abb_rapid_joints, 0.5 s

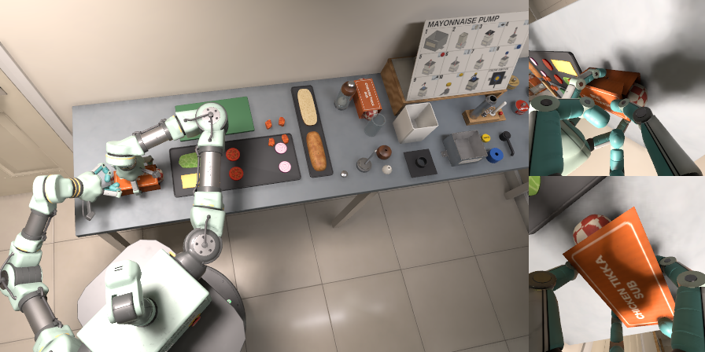R joints 103 55 -103 125 -123 103 134, 420 -267 37, 8 -5 -100, 12 99 -4, 97, tips 0 -56 147, 51 30 147, -48 27 146. L joints 67 -2 -56 91 -133 105 124, 426 -193 75, -16 -60 -79, 20 76 -62, 11, tips 0 -2 146, 16 -10 108, -17 -9 108. Torso joints 248. Base. Camera -150 -101 1374, 17 -32 -93, -75 -65 9
T_ROB_R: MoveAbsJ [103.2,55.1,-102.7,124.9,-122.7,103.3,133.6], vmax, fine, tool0;
T_ROB_R: g_MoveTo 97.3;
T_ROB_R: Set_thumb [0.0,-56.0,146.8];
T_ROB_R: Set_index [51.4,29.6,146.6];
T_ROB_R: Set_middle [-47.6,26.9,146.3];
T_ROB_L: MoveAbsJ [67.2,-1.6,-56.2,90.9,-133.2,105.2,123.8], vmax, fine, tool0;
T_ROB_L: g_MoveTo 10.7;
T_ROB_L: Set_thumb [0.0,-2.2,145.6];
T_ROB_L: Set_index [16.0,-9.7,108.0];
T_ROB_L: Set_middle [-16.6,-9.4,108.0];
Set_torso [248.1];
Set_base [0.0,0.0,0.0];

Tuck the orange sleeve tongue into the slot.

T_ROB_R: MoveAbsJ [103.4,54.6,-103.4,126.6,-125.4,103.9,135.6], vmax, fine, tool0;
T_ROB_R: g_MoveTo 96.7;
T_ROB_R: Set_index [50.5,28.8,146.5];
T_ROB_R: Set_middle [-47.4,27.6,146.3];
T_ROB_L: MoveAbsJ [66.7,-1.5,-56.6,90.7,-133.4,104.7,123.5], vmax, fine, tool0;
T_ROB_L: g_MoveTo 10.8;
T_ROB_L: Set_thumb [0.0,1.6,147.4];
T_ROB_L: Set_index [16.1,-9.8,107.9];
T_ROB_L: Set_middle [-16.5,-9.3,109.0];
Set_base [0.0,-0.1,0.0];
